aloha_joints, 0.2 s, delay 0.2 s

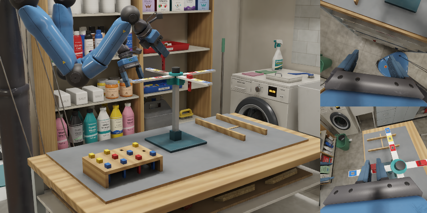R joints -6 26 118 26 -104 158, 600 -61 377, 51 49 -71, 69 -72 0, 19. L joints 4 -8 135 11 -105 143, 422 196 197, 36 -16 -92, -60 -80 -9, 84. Torso joints 825. Base. Camera 843 -1802 612, -14 96 -26, 99 15 0
[0.064, -0.144, 2.348, 0.192, -1.839, 2.502, 0.90, -0.111, 0.455, 2.064, 0.459, -1.819, 2.766, 0.20, 0.825, 0.000, 0.000, 0.000]

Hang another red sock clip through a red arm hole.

[0.064, -0.144, 2.348, 0.192, -1.839, 2.502, 0.90, -0.111, 0.430, 2.059, 0.455, -1.791, 2.752, 0.09, 0.825, 0.000, 0.000, 0.000]
